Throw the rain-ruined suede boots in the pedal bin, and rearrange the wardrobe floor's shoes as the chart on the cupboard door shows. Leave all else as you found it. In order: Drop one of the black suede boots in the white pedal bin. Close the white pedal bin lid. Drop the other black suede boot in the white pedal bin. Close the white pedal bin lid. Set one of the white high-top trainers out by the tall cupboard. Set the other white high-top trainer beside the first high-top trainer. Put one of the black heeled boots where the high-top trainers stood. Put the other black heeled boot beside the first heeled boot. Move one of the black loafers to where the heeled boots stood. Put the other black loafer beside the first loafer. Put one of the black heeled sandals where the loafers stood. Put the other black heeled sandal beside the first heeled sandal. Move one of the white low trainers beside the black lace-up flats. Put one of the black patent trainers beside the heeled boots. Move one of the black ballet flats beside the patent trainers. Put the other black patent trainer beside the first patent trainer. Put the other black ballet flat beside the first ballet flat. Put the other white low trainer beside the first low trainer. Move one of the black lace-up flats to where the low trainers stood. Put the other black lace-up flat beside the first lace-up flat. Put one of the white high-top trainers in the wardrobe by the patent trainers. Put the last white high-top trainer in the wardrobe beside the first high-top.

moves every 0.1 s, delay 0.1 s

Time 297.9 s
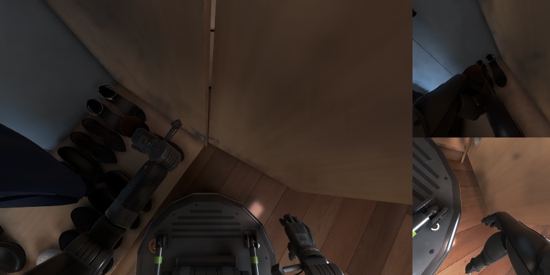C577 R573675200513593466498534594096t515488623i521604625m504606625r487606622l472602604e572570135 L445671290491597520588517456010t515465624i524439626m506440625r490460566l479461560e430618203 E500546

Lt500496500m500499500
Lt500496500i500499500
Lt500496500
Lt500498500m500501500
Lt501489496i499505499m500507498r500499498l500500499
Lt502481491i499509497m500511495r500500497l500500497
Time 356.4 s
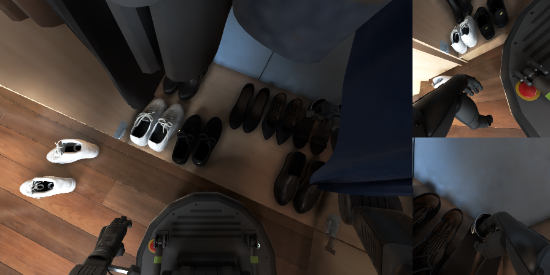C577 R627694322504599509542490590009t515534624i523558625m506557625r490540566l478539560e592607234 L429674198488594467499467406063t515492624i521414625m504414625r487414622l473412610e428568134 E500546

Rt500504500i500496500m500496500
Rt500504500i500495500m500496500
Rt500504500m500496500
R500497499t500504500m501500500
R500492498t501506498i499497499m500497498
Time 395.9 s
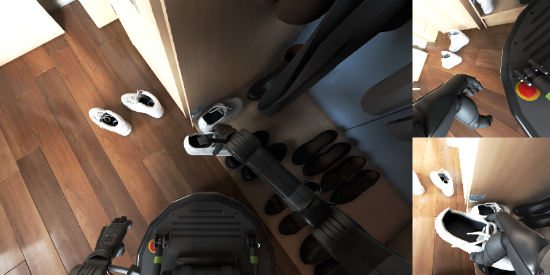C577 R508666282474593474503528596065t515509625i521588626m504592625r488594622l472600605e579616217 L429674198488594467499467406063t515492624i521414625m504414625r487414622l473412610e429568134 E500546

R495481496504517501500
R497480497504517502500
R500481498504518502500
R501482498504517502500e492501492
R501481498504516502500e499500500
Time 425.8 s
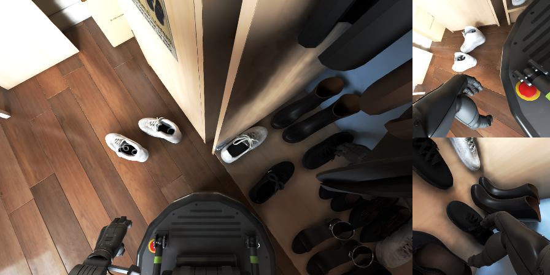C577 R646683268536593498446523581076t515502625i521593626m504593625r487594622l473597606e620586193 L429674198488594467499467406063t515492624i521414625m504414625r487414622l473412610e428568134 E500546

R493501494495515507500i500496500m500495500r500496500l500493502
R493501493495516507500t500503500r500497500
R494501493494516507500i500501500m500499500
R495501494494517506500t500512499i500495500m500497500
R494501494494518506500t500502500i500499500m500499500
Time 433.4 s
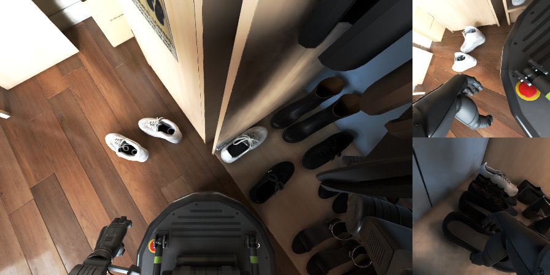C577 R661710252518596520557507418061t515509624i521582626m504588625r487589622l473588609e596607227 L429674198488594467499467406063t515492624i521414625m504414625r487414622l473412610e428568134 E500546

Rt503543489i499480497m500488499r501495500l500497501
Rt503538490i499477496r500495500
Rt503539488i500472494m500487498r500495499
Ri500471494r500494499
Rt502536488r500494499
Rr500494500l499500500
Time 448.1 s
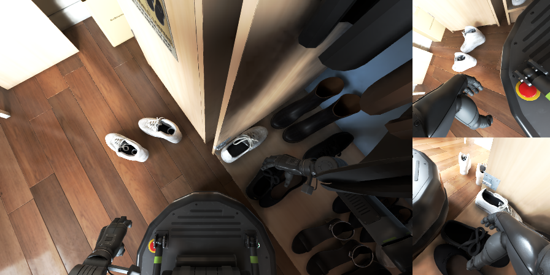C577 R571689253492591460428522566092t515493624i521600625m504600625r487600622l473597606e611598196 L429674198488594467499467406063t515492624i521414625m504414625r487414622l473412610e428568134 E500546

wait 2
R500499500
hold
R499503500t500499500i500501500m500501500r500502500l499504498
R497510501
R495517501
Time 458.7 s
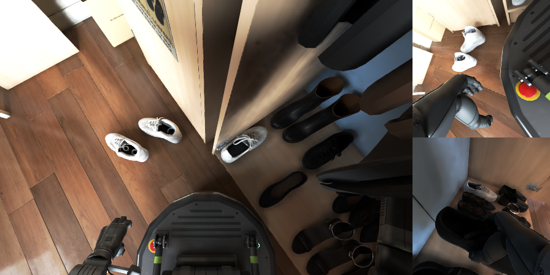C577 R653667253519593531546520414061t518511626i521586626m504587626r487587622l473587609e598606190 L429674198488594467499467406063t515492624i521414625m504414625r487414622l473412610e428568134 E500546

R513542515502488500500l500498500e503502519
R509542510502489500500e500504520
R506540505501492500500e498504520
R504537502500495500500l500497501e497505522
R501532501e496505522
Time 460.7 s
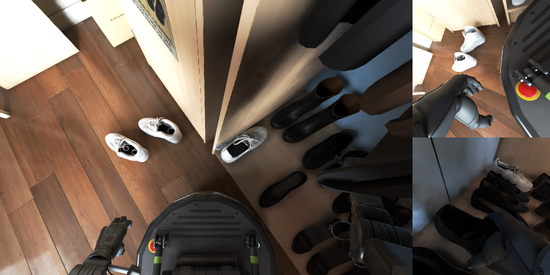C577 R659706261513592537565521427091t516494625i521600625m504599626r487597622l473597606e597609214 L429674198488594467499467406063t515492624i521414625m504414625r487414622l473412610e428568134 E500546

Rt501511502i500491502m500498500r500495499l500497502
Rt501520503i500487501m500496500
Rt501523502i500487501m500495500
Rt500517501m500495500r500498500l500499501
Rt499509500i500493500m500497500r500497501l499499501
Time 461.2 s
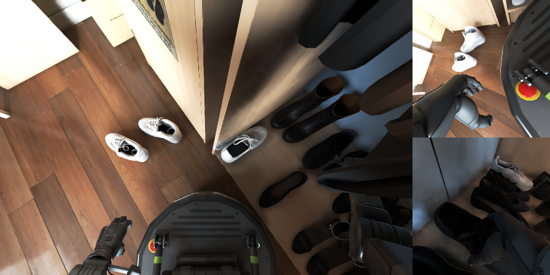C577 R658707261512592538564522427077t515502626i521594626m504595625r487594621l473593608e596609214 L429674198488594467499467406063t515492624i521414625m504414625r487414622l473412610e428568134 E500546

Rt499502500i500496500m500499500
R501498499t499499500i500497500m500501500r500498500
Rt500498500i500499500r500499500l500501500
Rt500498500
Rt500498499i500501500m500501500
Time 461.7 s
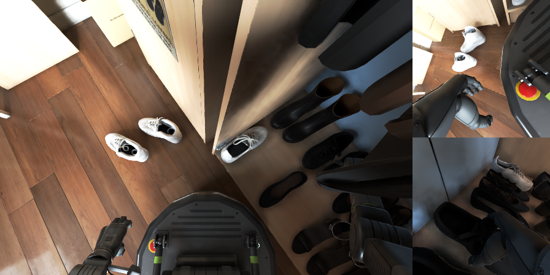C577 R659707261512592538564522426078t514501625i521593626m504595625r487593622l472591608e596609214 L429674198488594467499467406063t515492624i521414625m504414625r487414622l473412610e428568134 E500546

Rt500498499
Rm500501500
R499494500501500500500i500503500m500501500r500505500l500506498
R497487500t501499500
R496478500t501498500i500503500m500501500
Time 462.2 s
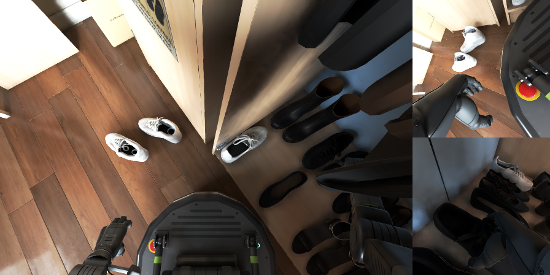C577 R659706261512592538564522427082t514498624i521594626m504596625r487594622l472594607e596609213 L429674198488594467499467406063t515492624i521414625m504414625r487414622l473412610e428568134 E500546

R496471499m500501500r500502500
R497465498
R497462497t500499500e507493471
R497463498e508492475
R497468499
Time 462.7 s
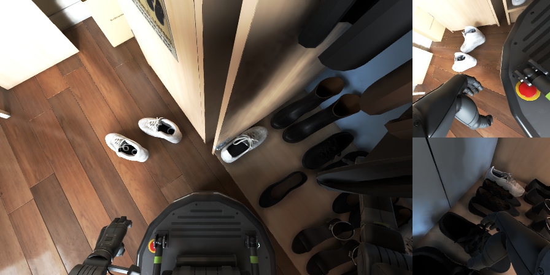C577 R657691260512592538564522427087t515496624i521598625m504597625r487598622l473597606e598607199 L429674198488594467499467406063t515492624i521414625m504414625r487414622l473412610e428568134 E500546

R498477499
R499489500
R500497500
hold
hold
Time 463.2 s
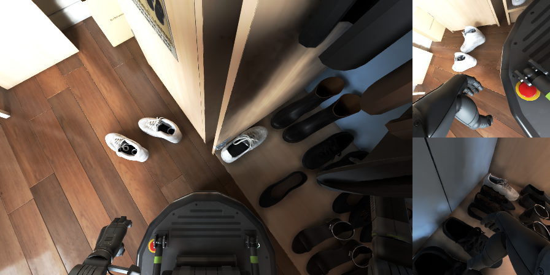C577 R656681259512592538564523427087t515495624i521598625m504597625r487598622l473597606e600605194 L429674198488594467499467406063t515492624i521414625m504414625r487414622l473412610e428568134 E500546

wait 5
R499499501500499500500
R498500501500497501500
R497500501499496502500
R496500502498494502500e498501500
R494500503497492503500e496502501
R493500503497491504500e497502501
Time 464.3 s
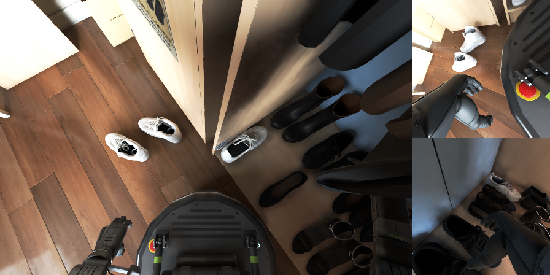C577 R655682260507592538568523430087t515495624i521598625m504597625r487598622l473597606e600605194 L429674198488594467499467406063t515492624i521414625m504414625r487414622l473412610e428568134 E500546

R492500503497489504500e498501500
R491501503496487505500e497502500
R490501504496485505500e497502501
R489500505496484506500e497502501
R488500504496482506500e496502500
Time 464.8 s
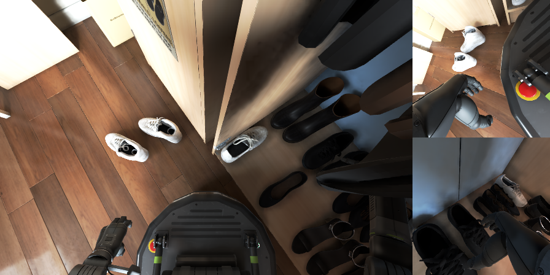C577 R650683262492595531580525445087t515495624i521598625m504597625r487598622l473597606e598607194 L429674198488594467499467406063t515492624i521414625m504414625r487414622l473412610e428568134 E500546

R487500504496481506500e496503500
R486500504496479506500e496503500
R486499504496477506500e496502501
R486498504496475506500e495502501
R486498505497474505500e495503501
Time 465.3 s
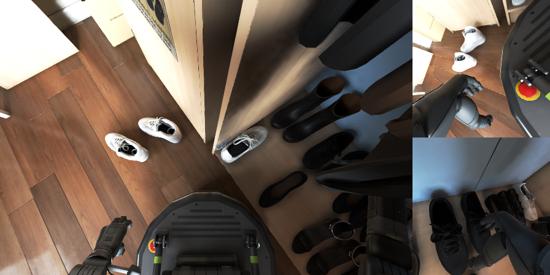C577 R642684263472595517591532475087t515495624i521598625m504597625r487598622l473597606e596608194 L429674198488594467499467406063t515492624i521414625m504414625r487414622l473412610e428568134 E500546

R486498504498473505500e494504501
R486497504499472505500e494503501
R487496504499471504500e495503501
R487496504500470503500e494503501
R488495503500470502500e494503501
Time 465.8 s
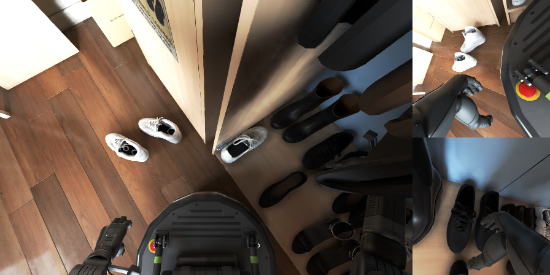C577 R634683265460592495589540520087t515495624i521598625m504597625r487598622l473597606e593609195 L429674199488594467499467406063t515492624i521414625m504414625r487414622l473412610e428568134 E500546

R490494503501469501500e494503501
R490495503502468500500e494503501
R491495503503468499500e493503501
R493494503504469499500e494503501
R495494503504469498500e494503501
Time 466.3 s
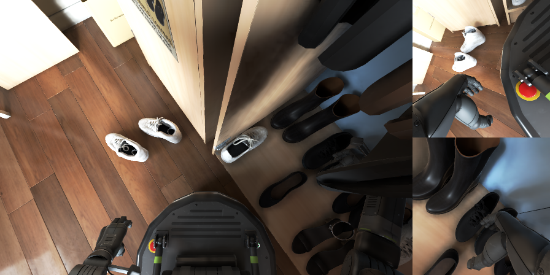C577 R629681266468592476563540566087t515495624i521598625m504597625r487598622l473597606e590611196 L429674199488594467499467406063t515492624i521414625m504414625r487414622l473412610e428568134 E500546

R495494504505469496500e494503501
R496494505506469495500e493503501
R498494505506470494500e494503501
R499494505507471493500e494503502
R499494506507472493500e494502501
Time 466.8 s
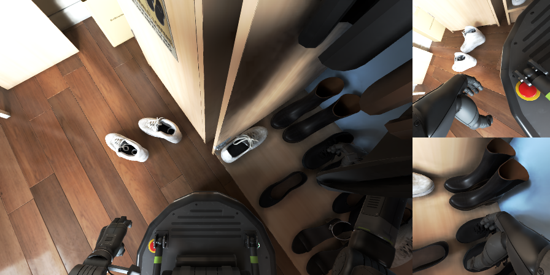C577 R628678268489596473520529594087t515495624i521598625m504597625r487598622l473597606e587613196 L429674198488594467499467406063t515492624i521414625m504414625r487414622l473412610e428568134 E500546

R500493506507473492500e494502502
R501493506507475491500e494502501
R501494506508476491500e494502501
R502494506508477491500e495502501
R502493506507479490500e496502501
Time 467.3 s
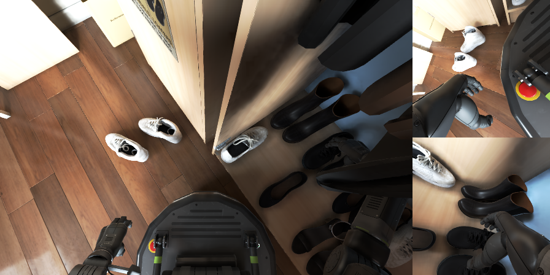C577 R629675272514598487476516596087t515495624i521598625m504597625r487598622l473597606e583614197 L429674199488594467499467406063t515492624i521414625m504414625r487414622l473412610e428568134 E500546

R502493507507480490500e496502501
R502494507507482491500e496502502
R503494506506484491500e496502502
R502493505506485491500e496501501
R502493505505487492500e497501501
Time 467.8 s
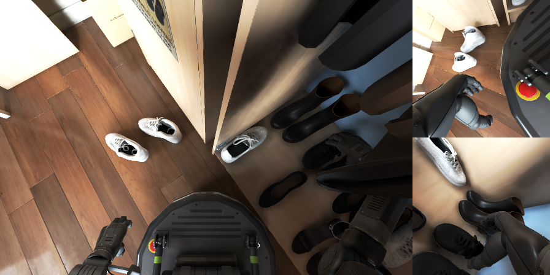C577 R631672276532594508446512584087t515495624i521598625m504597625r487598622l473597606e581615197 L429674198488594467499467406063t515492624i521414625m504414625r487414622l473412610e428568134 E500546

R502494505505489493500e497501501
R501496504504491493500e497501501
R501496503503492494500e498501500
R501496502503493496500e499501500
R501496502502495497500e499501501
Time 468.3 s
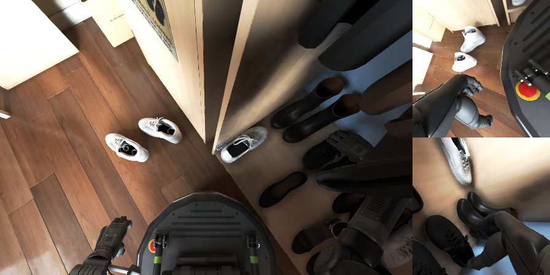C577 R632670279541588522432513572087t515495624i521598625m504597625r487598622l473597606e580615198 L429674199488594467499467406063t515492624i521414625m504414625r487414622l473412610e428568134 E500546

R500497502502497497500
R500498501
hold
hold
hold
B496497496
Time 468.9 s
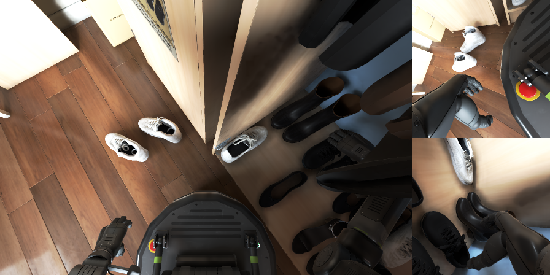C577 R633668280543586527429514569087t515495624i521598625m504597625r487598622l473597606e579615197 L429674198488594467499467406063t515492624i521414625m504414625r487414622l473412610e428568134 E500546

B487489485
B474479471
B464471460
B458467455
B460469457
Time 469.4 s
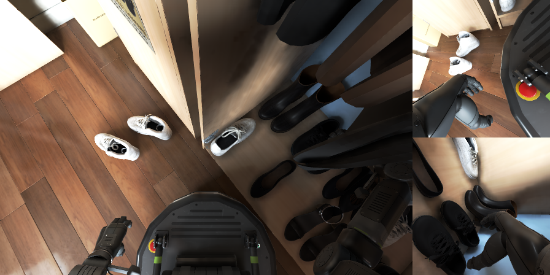C577 R633668279544586527429514569087t515496624i521598625m504597625r487598622l473597606e580615197 L429674198489594467499467406063t515492624i521414625m504414625r487414622l473412610e429568133 E500546

B466474463
B478483475
B490492489
hold
hold
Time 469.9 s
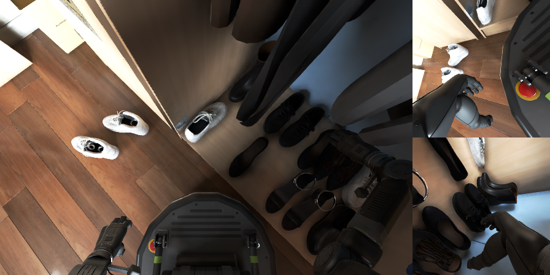C577 R632669281543586528429513569087t515495624i521598625m504597625r487598622l473597606e578616198 L429674199488594467500467406063t515492624i521414625m504414625r487414622l473412610e427568135 E500546

hold
hold
hold
hold
hold
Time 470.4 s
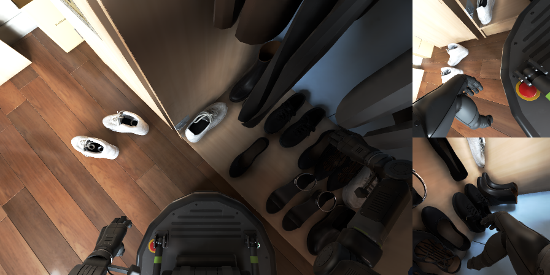C577 R633668280543586527429514569087t515495624i521598625m504597625r487598622l473597606e579615197 L429674198488594467499467406063t515492624i521414625m504414625r487414622l473412610e428568134 E500546

R499509500t500503500i500498500m500497500r500498500l500497501
R499520501t500509500i500492500m500491500r500492500l500492503
R499527501t500512500i500488500m500488500r500489500
R500529501t500508500i500493500m500494500r500494500l499496501
R499530501t500511500i500495500m500497500r500494500l499499500
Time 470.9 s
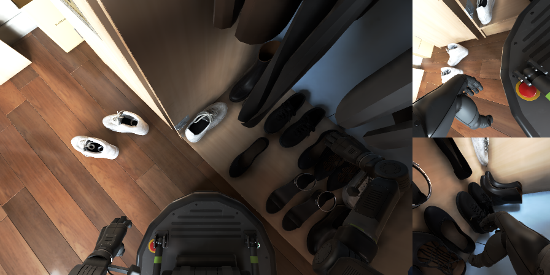C577 R632678280543586527429514569068t515505624i521588626m504588625r487590622l473587610e579616199 L429674198488594467499467406063t515492624i521414625m504414625r487414622l473412610e428568134 E500546

R499529502t500501500i500499500m500498500r500498500l499502499e499502513
R499527501t500506500i500496500r500496500l499502499e499501513
R499523501t501519497i499488499m500493499l499503499e500500511
R499513500t500503500i500499500m500499500
Rt500494500i500502500
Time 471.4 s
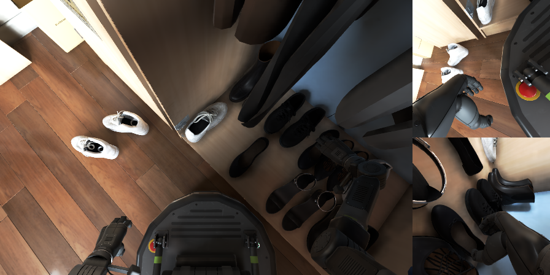C577 R632692281543586527429514569045t516520624i521579625m504582625r487585622l473583611e579616205 L429674198488594467499467406063t515492624i521414625m504414625r487414622l473412610e428568134 E500546

hold
hold
R500501501t500497500i500502500m500501500r500501500l500500499
R500502502t500493500i500507500m500506500r500506500l500507498
R500504503
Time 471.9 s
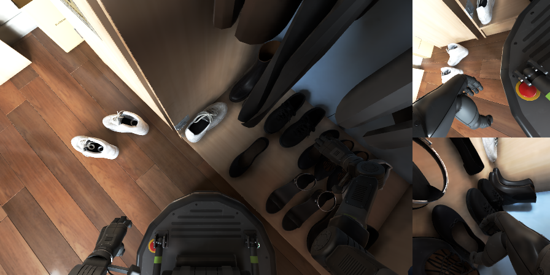C577 R632693281543586527429514569060t515509624i521584625m504585625r487585622l474582611e579616206 L429674198488594467499467406063t515492624i521414625m504414625r487414622l473412610e428568134 E500546

R499506503r500505500
R500509504l499506498
R501513504
R502517504l499503499
R503519504
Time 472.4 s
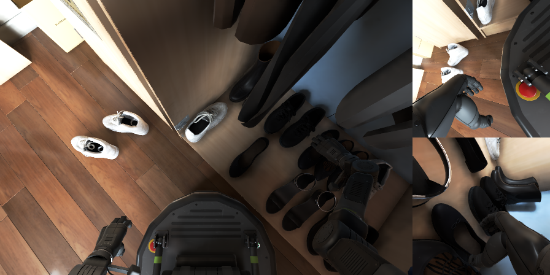C577 R632699283543586527429514569072t515503624i521590625m504590625r487591622l473591609e581616210 L429674198488594467499467406063t515492624i521414625m504414625r487414622l473412610e428568134 E500546

R504520504
R503519503
R503516503
R502512502
R501505501
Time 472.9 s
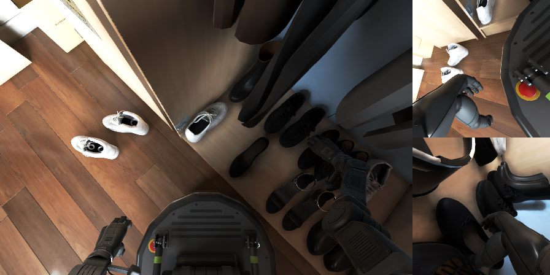C577 R634709285543586527429514569071t515504624i521590625m504590625r487591622l473592608e587613221 L429674198488594467499467406063t515492624i521414625m504414625r487414622l473412610e428568134 E500546

hold
Rt501499500
R500499500t501503500i500497500m500497500r500498500l500497501
Rt501506500i500495500m500495500r500496500l500495501
Rm500495500r500496500l500495501
Rt500500501i500495500m500495500r500496500l499498500
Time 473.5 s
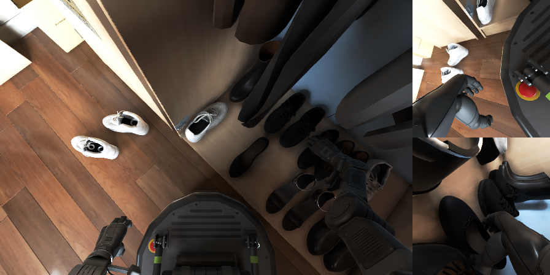C577 R634710285544586527429514569067t515506624i521588625m504588625r487589622l473588610e588612224 L429674198488594467499467406063t515492624i521414625m504414625r487414622l473412610e428568134 E500546

Rt500499500i500495500m500495500r500495500l499501499
Ri500499500m500495500l499503498
Rt500499500i500501500m500495500r500495500
Rm500495500r500495500l499504498
Rt501516499i500492499m500497499r500494500l499499498
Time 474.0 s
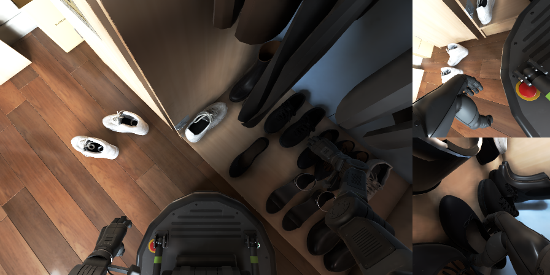C577 R634710285543586527429514569062t515505624i521584625m504581625r487583622l474582611e588612224 L429674198488594467499467406063t515492624i521414625m504414625r487414622l473412610e428568134 E500546

Rt502534495i500483498m500494498l499497498
Rt503545490i499478497m500490498
Rt502541491m500489498r500494499
Rt502541489i499474495m500484497r500493498l499496500
Rt502538489i500473495m500483496r501492498
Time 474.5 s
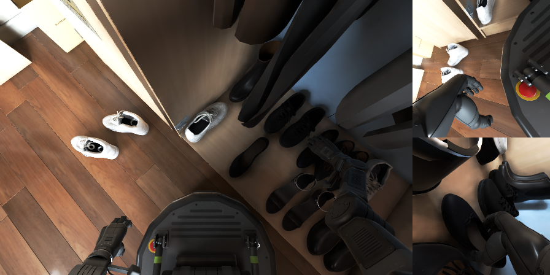C577 R634710285543586527429514569052t516514624i521582625m504580625r487578622l473579609e588612224 L429674198488594467499467406063t515492624i521414625m504414625r487414622l473412610e428568134 E500546

Rr501493499
R500498500m501486496
R499493499
R498486498
R496479496
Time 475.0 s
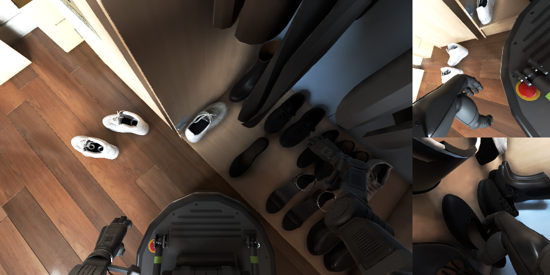C577 R634709285543586527429514569048t516515624i521579625m504577625r488575621l472575609e587612222 L429674198488594467499467406063t515492624i521414625m504414625r487414622l473412610e428568134 E500546

R496474496
R496468496
R497461497e487505474
R496455497e488503476
R498452498e493501478
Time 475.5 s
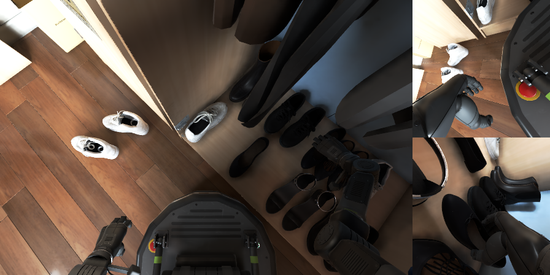C577 R632695283543586527429514569048t516515624i521579625m504577625r488575621l472575609e581616208 L429674198488594467499467406063t515492624i521414625m504414625r487414622l473412610e428568134 E500546

R499451498e497499481
R499454499t500537489i499477495r500494499e499499485
R499461499e500499489
R499471499e501499493
R499483500
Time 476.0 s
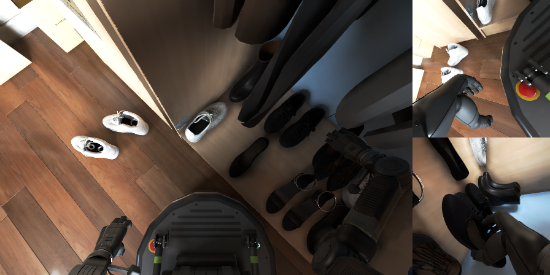C577 R631671282543586527429514569048t516515624i521579625m504577625r488575621l472575609e579616199 L429674198488594467499467406063t515492624i521414625m504414625r487414622l473412610e428568134 E500546

R500493500
hold
hold
B501501500
B506506500
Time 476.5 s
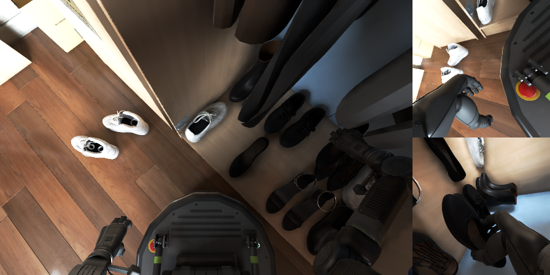C577 R631667282543586527429514569048t515515624i521579625m504577625r487575621l472575609e579616198 L429674198488594467499467406063t515492624i521414625m504414625r487414622l473412610e428568134 E500546

B515516500
B525527500
R498498501500500499500 B533536500
B538541500
B541544500
